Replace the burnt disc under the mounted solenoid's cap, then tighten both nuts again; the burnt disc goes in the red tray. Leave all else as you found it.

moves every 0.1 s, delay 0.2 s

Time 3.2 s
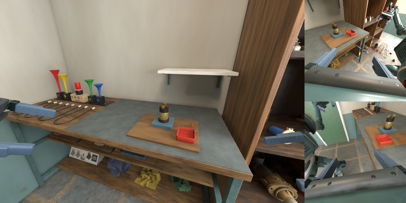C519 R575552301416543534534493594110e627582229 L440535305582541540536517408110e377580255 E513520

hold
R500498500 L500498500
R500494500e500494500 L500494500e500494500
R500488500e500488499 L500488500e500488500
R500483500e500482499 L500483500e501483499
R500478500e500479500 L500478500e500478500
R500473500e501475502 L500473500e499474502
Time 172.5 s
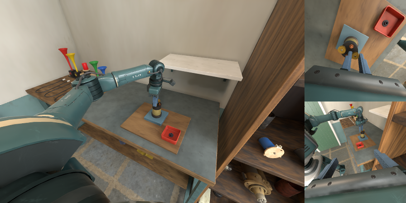C536 R597545272433543561565493576110e621575187 L505600381501600501455501411021e443551339 E534536

L499502500499556501500
L499502500499556501500
L499502500499556501500
L499502500499557501500
L499502500499557501500
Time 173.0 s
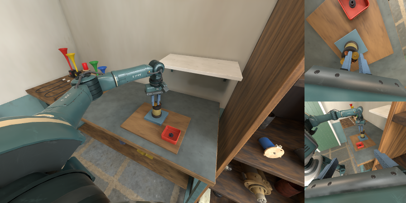C536 R597545272433543561565493576110e621575187 L505600381501600500400501490021e443550339 E534536

L499502500499557501500
L499502500500544501500
L500502500500522501500
hold
hold
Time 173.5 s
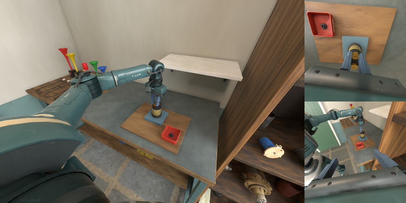C536 R597545272433543561565493576110e621575187 L505600381500600500424500566021e442549339 E534536

L500502500500500500510
L500502500500500500506
hold
hold
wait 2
L500500500500495500500
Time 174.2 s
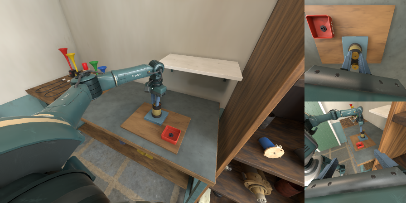C536 R597545272433543561565493576110e621575187 L505600381500600500425500566024e442549339 E534536

L500498500500476500500
L500497500500455500500
L500498501501444500500
L500498500501442500500
L500498500500442500500
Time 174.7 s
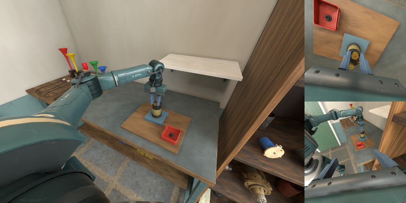C536 R597545272433543561565493576110e621575187 L505600381500600500402500519027e443550339 E534536

L500498501500442500500
L500499500500442500500e500499500
L500500499501442500500
L500500500501442500500
L500500500501442500500
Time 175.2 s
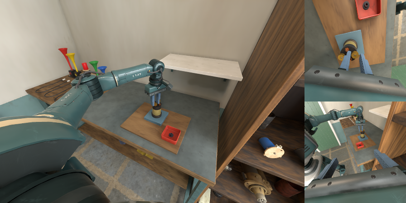C536 R597545272433543561565493576110e621575187 L505599381500600500435500424027e443550339 E534536

L500500500500442500500
L500500500500442500500
L500500500501442500500
L500500500501441500500
L500500500501442500500
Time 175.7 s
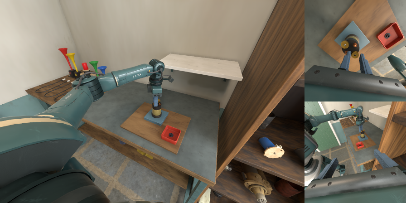C536 R597545272433543561565493576110e621575187 L505599381500600500532500405027e443551339 E534536

L500500500501442500500
L500500500501442500500
L500500500500442499500e499499500
L500500500500442499500
L500500501501442500500
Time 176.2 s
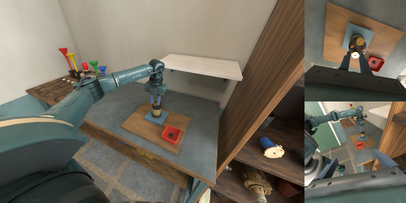C536 R597545272433543561565493576110e621575187 L505599381500600500598500481027e443552339 E534536

L500500500501442500500
L500500500500441500500
L500500500500442500500
L500501500500446500500
L500503500500465500500
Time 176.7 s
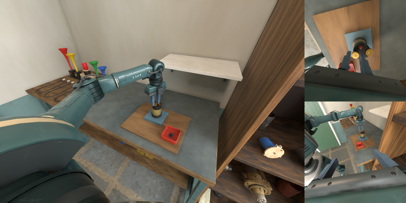C536 R597545272433543561565493576110e621575187 L505599381500600500573500568027e443553339 E534536

L500505500500486500500
L500504500
hold
hold
L500500500500500500473
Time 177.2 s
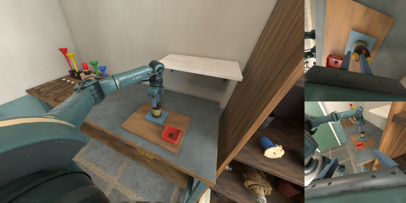C536 R597545272433543561565493576110e621575187 L505601381500600500539500592027e444555339 E534536

hold
hold
hold
L500500499500504500500
L500500499500523500500
L500500499500545500500
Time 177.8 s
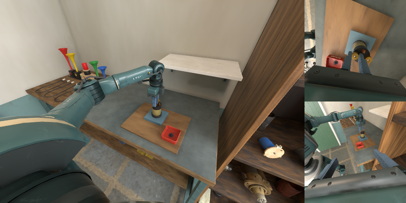C536 R597545272433543561565493576110e621575187 L505601381500600500541500591021e443555339 E534536

L500500499499556500500
L500500499499559501500
L500500499499559501500
L500500499499559501500
L500500499499558500500
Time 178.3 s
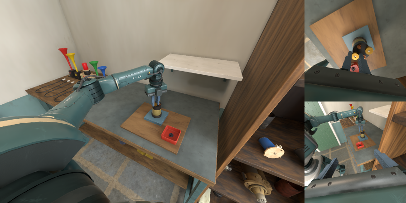C536 R597545272433543561565493576110e621575187 L505601381500600500598500522021e443553339 E534536

L500500499499558500500
L499500499499559500500
L499500499499559501500
L499500499499559501500
L500500499499558501500
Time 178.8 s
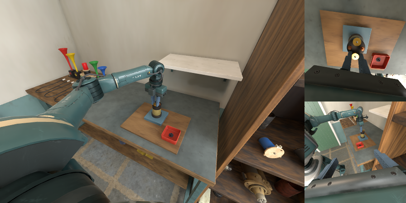C536 R597545272433543561565493576110e621575187 L505601381500600500575500434021e443552339 E534536

L499500499499557500500
L499501499499558500500
L499501499499558500500
L499501499499558501500
L499501499499558501500
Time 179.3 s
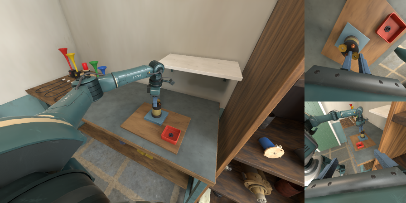C536 R597545272433543561565493576110e621575187 L505601381500600501470501405020e443551339 E534536

L499501499499558501500
L499501499499558501500
L499501499499558501500
L499501499499557501500
L499501500499558501500
